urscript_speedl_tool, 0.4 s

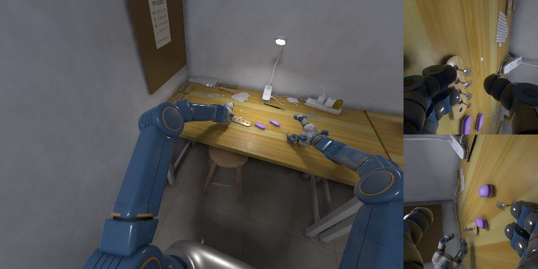R 457 541 588, -26 26 93, 8 96 -25, 84, tips 0 -54 116, 15 53 117, -15 53 117. L 151 552 719, 40 56 72, 27 -83 49, 28, tips 0 26 116, 15 -24 117, -15 -24 117. Camera 619, 0 71 71, 100 0 0

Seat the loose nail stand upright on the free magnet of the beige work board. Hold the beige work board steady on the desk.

speedl(in_tool([0.001, 0.003, 0.064, 0.00, 0.01, 0.01]), a=5) # right
rq_move(66) # right
set_thumb([0.000, 0.000, 0.000]) # right
set_index([0.000, 0.000, 0.000]) # right
set_middle([0.000, 0.000, 0.000]) # right
speedl(in_tool([-0.003, -0.005, 0.062, 0.00, 0.00, 0.00]), a=5) # left
rq_move(194) # left
set_thumb([0.000, 0.000, 0.000]) # left
set_index([0.000, 0.000, 0.000]) # left
set_middle([0.000, 0.000, 0.000]) # left
